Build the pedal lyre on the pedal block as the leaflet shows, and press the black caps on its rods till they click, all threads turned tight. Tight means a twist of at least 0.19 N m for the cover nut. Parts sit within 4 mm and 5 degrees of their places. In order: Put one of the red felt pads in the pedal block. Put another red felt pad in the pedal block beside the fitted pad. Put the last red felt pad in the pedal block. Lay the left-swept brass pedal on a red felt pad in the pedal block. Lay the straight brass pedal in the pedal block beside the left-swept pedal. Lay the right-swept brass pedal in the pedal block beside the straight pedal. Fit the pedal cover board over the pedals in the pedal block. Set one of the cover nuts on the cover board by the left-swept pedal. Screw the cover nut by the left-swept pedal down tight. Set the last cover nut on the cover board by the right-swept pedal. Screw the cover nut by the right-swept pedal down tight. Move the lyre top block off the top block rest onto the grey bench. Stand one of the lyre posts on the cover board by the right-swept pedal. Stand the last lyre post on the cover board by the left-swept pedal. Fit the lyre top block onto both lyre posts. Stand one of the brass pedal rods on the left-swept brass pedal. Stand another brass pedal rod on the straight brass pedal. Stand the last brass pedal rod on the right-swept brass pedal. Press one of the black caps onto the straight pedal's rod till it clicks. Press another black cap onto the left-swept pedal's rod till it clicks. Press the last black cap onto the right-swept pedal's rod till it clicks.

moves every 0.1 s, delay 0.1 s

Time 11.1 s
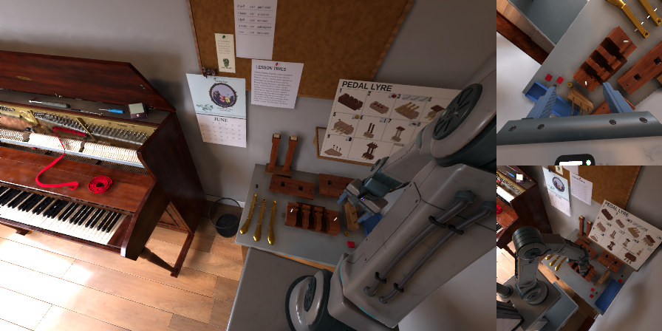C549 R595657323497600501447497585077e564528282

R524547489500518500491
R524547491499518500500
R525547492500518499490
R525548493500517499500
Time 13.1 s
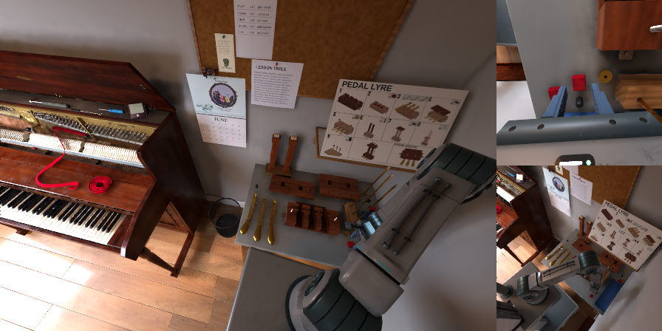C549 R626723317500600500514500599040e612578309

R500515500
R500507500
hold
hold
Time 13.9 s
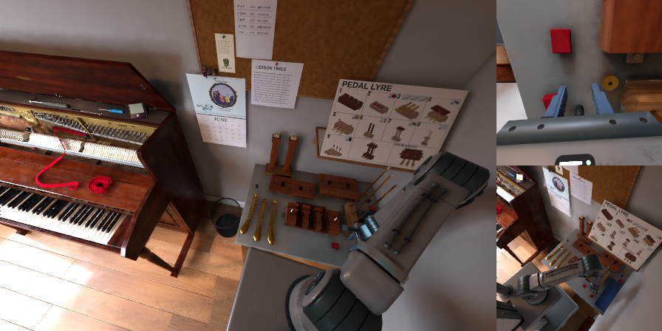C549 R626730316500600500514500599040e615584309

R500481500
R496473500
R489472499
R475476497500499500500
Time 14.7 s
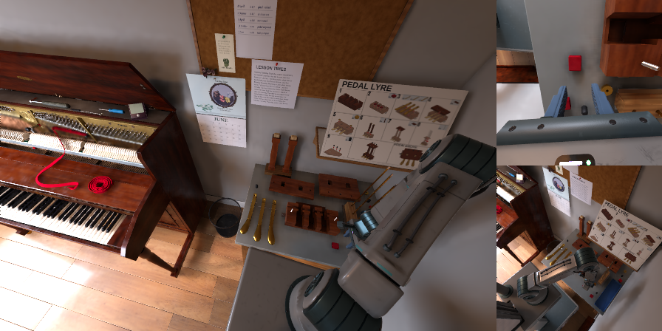C549 R613716315501600500512500599040e608570308

hold
R499500500
hold
R500501500
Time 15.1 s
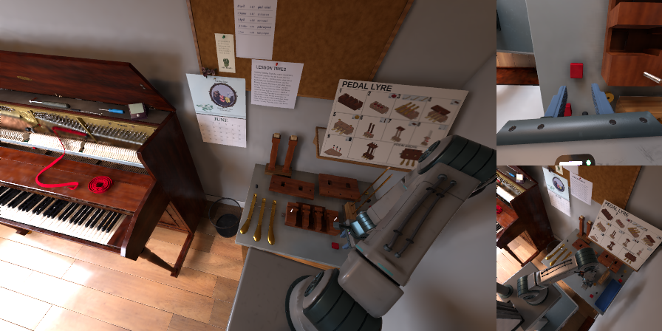C549 R611718315500600500511500599040e608571308

R496508499500503500500
R491516499500506500500
R490522498499507500500
R493524499500505500500
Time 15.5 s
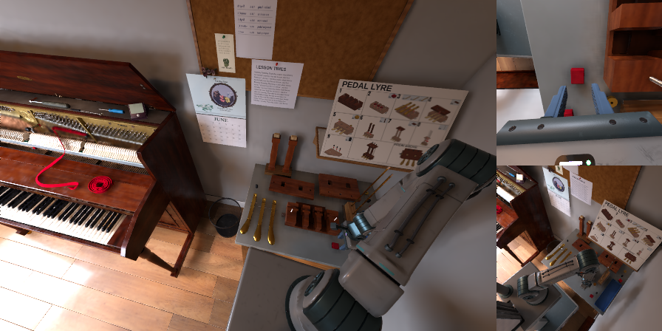C549 R609722315500600500516500599040e609574309

R497521500
R499516499500501500500
R500508500
hold
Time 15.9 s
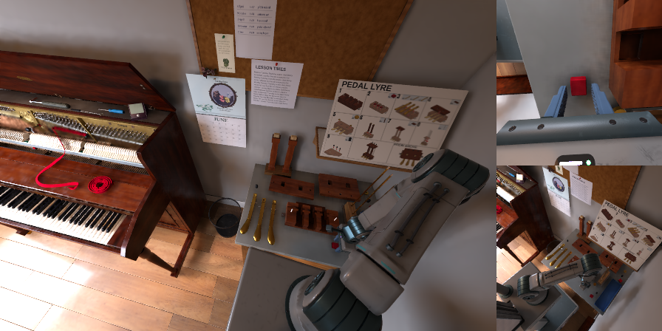C549 R608730315500600500520500598040e613583310

hold
hold
R497500500500501500500
R495500500500503500479
R496500500
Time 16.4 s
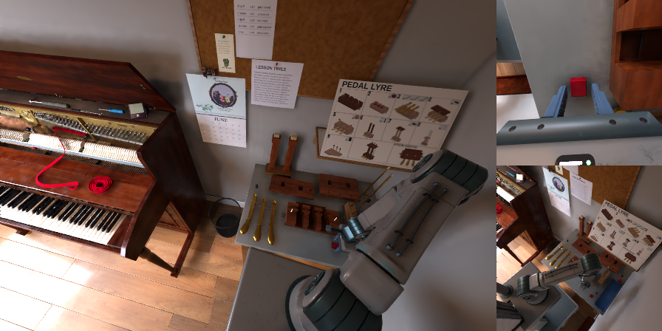C549 R607730315500600500520500598040e613583310

hold
hold
hold
hold
R500491500
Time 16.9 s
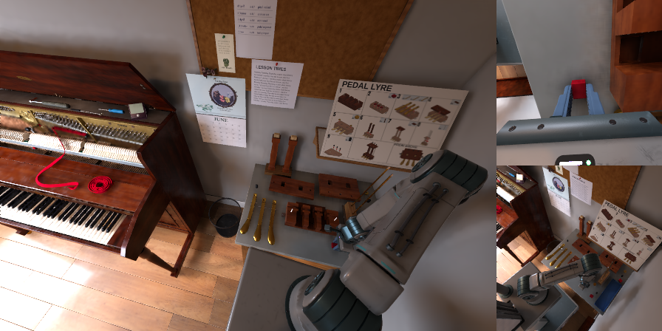C549 R606730315500600500522500597022e613583310

R498482501
R493473503
R485470507
R472473514
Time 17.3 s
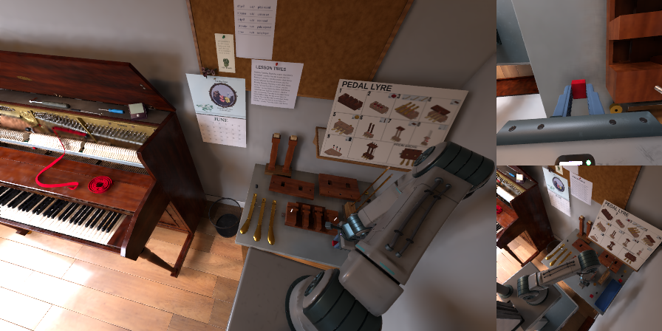C549 R604720316500600500522500597022e607574311

R460479520
R454482524
R455483526
R457487530
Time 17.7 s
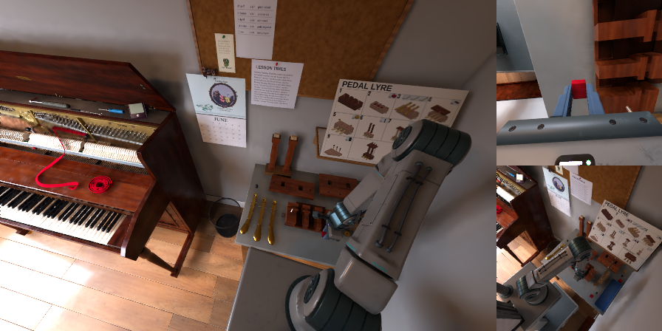C549 R589713324500600500522500597022e595567317

R458491533
R461497535
R464502534
R474507525501499500500
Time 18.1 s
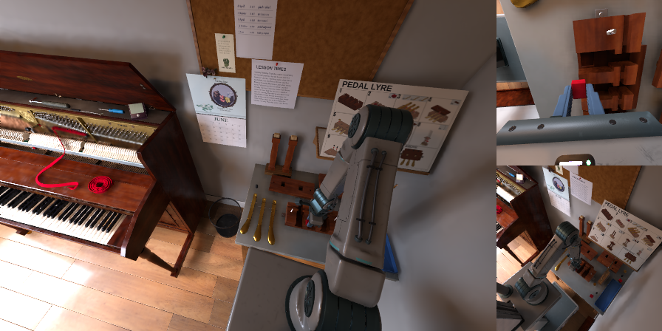C549 R572710337500600500522500597022e572563326

R484509516
R494506507
R499502502500500500500
hold
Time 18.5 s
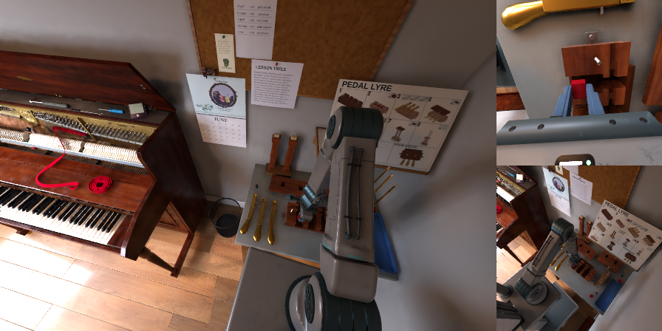C549 R565713343500600500521500598022e561567331

R501500500
R500502500
R501509499
R502517498
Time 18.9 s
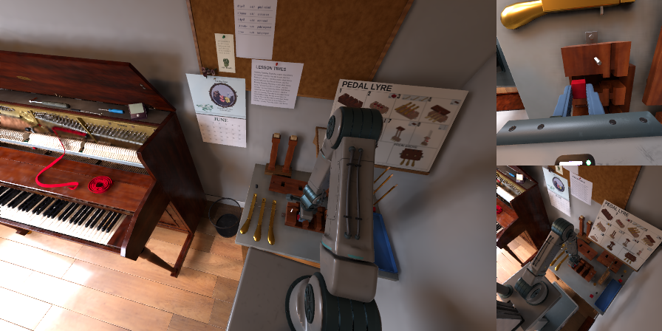C549 R566714343500600500521500598022e561567332

R502524498
R500527499
R499522500500500500500
R500515500
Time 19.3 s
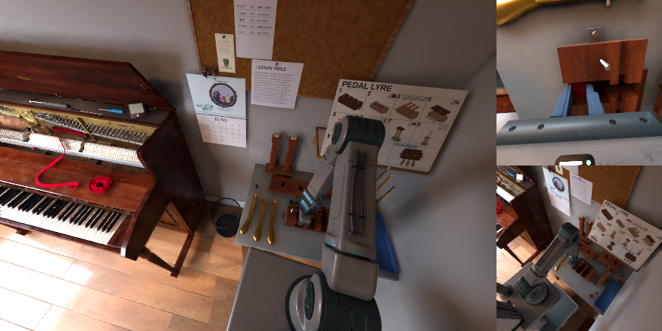C549 R566724342500600500521500598022e570577335

R501509500
R500506500
R501504500
hold
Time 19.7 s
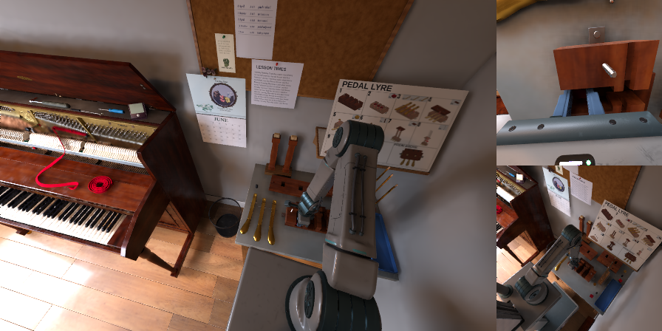C549 R566727343500600500522500598022e571580336

hold
R500500500
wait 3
R500500500500500500510
hold
